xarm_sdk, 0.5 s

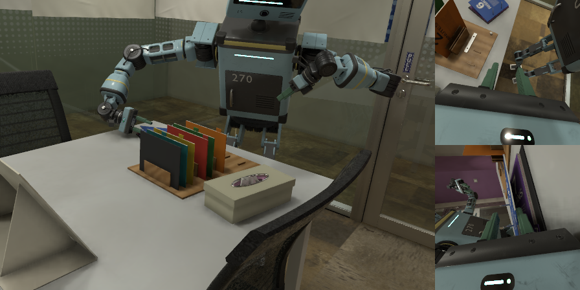R 353 -411 53, 5 98 -20, 18 -21 -96, 38. L 349 155 262, -23 -67 -71, -94 33 -1, 39. Base. Camera 1844 225 576, -92 -20 -34, -23 97 7
right.set_servo_cartesian([353.3, -411.0, 53.2, -101.9, -10.5, -0.6])
right.set_gripper_position(290)
left.set_servo_cartesian([349.3, 155.1, 262.0, -179.5, -44.8, -109.5])
left.set_gripper_position(300)
base.move(0.0, 0.0, 0.0)

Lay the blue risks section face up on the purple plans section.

right.set_servo_cartesian([351.5, -437.5, 59.0, -102.0, -10.5, -0.6])
right.set_gripper_position(516)
left.set_servo_cartesian([349.0, 155.0, 262.1, -179.5, -44.8, -109.5])
base.move(0.0, -0.2, 0.0)
